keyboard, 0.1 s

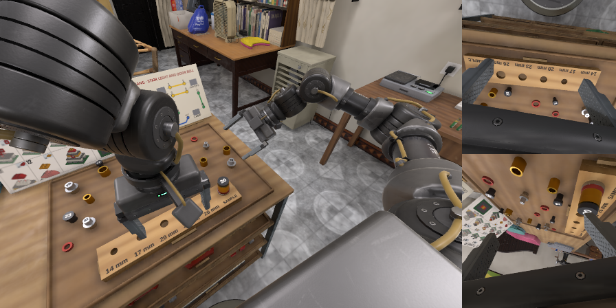R 18 418 476, -75 64 -13, 51 46 -73, 110. L -103 327 164, 0 100 0, -89 0 -47, 110. Base. Camera 595, 0 71 71, 100 0 0

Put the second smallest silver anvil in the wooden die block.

R> a11 f7 s5 i5 q6 l2
